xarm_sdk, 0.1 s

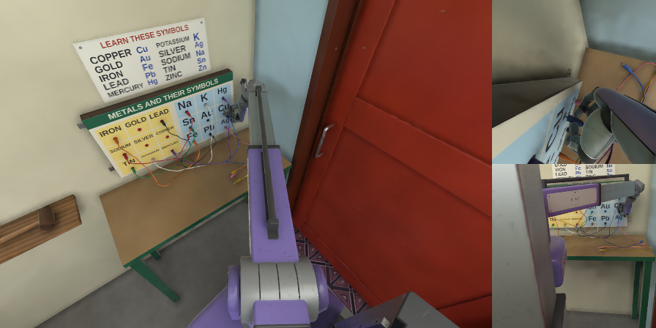R 748 -442 191, 58 73 -36, -3 -43 -90, 0, tips 16 38 104, 19 62 103, 7 32 70, -7 29 65, -17 31 57. Base. Camera 13 114 855, 48 -46 -75, -69 -72 0
arm.set_servo_cartesian([748.5, -442.0, 190.6, -111.8, -13.1, -33.3])
arm.set_gripper_position(0)
arm.move_thumb(16.0, 37.8, 104.1)
arm.move_index(19.0, 62.1, 102.6)
arm.move_middle(6.9, 32.4, 70.2)
arm.move_ring(-6.9, 29.4, 64.8)
arm.move_little(-17.3, 30.9, 57.4)
base.move(0.0, 0.0, 0.0)

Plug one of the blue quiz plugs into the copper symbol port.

arm.set_servo_cartesian([745.4, -441.6, 189.9, -111.8, -13.2, -33.3])
arm.set_gripper_position(2)
arm.move_thumb(15.4, 36.8, 104.6)
arm.move_index(19.0, 62.0, 102.5)
arm.move_middle(6.9, 32.4, 70.6)
arm.move_ring(-7.9, 29.4, 63.8)
arm.move_little(-17.1, 30.9, 57.0)
base.move(-0.1, 0.0, 0.0)
